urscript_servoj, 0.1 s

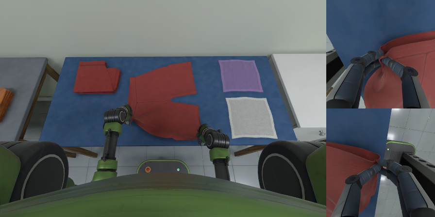R joints 2 -36 118 13 -47 159, 287 -211 860, -5 0 -100, -97 -22 4, 0, tips 0 -7 144, 12 3 146, -12 2 146. L joints 1 -17 103 12 -48 161, 412 207 840, 0 0 -100, 97 -23 0, 0, tips 0 10 144, 12 -2 146, -12 -3 146. Torso joints 752. Base. Head 0 66. Camera 91 0 1735, 41 0 -91, 0 -100 0
servoj([0.0387, -0.6203, 2.0640, 0.2260, -0.8206, 2.7810]) # right
rq_move(255) # right
set_thumb([0.000, -0.007, 0.144]) # right
set_index([0.012, 0.003, 0.146]) # right
set_middle([-0.012, 0.002, 0.146]) # right
servoj([0.0091, -0.3045, 1.8060, 0.2126, -0.8303, 2.8063]) # left
rq_move(255) # left
set_thumb([0.000, 0.010, 0.144]) # left
set_index([0.012, -0.002, 0.146]) # left
set_middle([-0.012, -0.003, 0.146]) # left
set_torso([0.752])
set_base([0.000, 0.000, 0.0000])
set_head([0.0012, 1.1529])

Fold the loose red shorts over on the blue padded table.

servoj([0.0486, -0.6545, 2.1223, 0.2369, -0.8679, 2.7591]) # right
set_thumb([0.000, 0.019, 0.128]) # right
set_index([0.012, -0.019, 0.133]) # right
set_middle([-0.012, -0.017, 0.134]) # right
servoj([0.0109, -0.3466, 1.8564, 0.2156, -0.8405, 2.8016]) # left
set_thumb([0.000, -0.015, 0.128]) # left
set_index([0.012, 0.021, 0.133]) # left
set_middle([-0.012, 0.019, 0.134]) # left
set_base([0.000, 0.000, 0.0001])
set_head([-0.0014, 1.1536])
